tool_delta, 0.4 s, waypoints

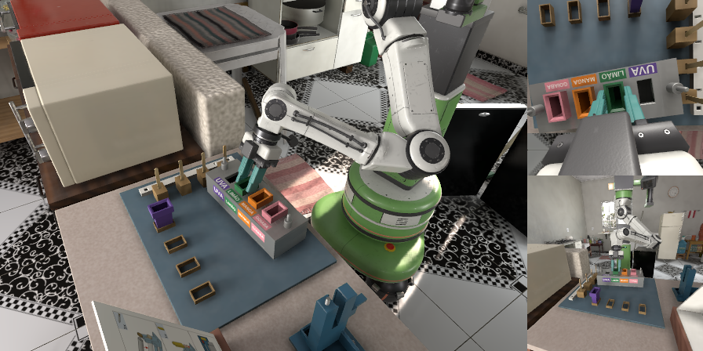R -25 623 679, -33 91 -27, -63 0 78, 33. Base. Camera 724, 2 66 75, 100 -3 0

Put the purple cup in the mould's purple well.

R499500502500500500513 B500500500
